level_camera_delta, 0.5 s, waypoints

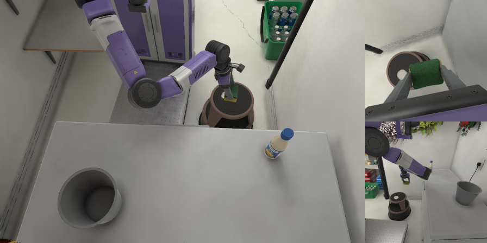R 194 980 654, 33 94 -6, -18 0 -98, 71. Camera 1666, -3 89 45, 100 4 0

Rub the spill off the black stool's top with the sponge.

R509594582500472499499
